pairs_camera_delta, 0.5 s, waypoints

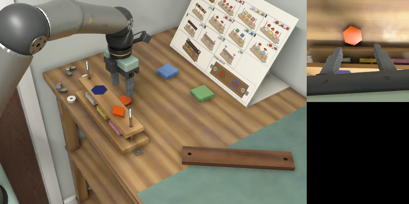R -93 -45 1237, 0 77 64, 64 49 -59, 59. Camera 1662, 0 -76 -65

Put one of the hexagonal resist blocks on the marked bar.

position x=+0 y=+22 z=+38 rotation rx=+0.6 ry=-1.8 rz=-2.0
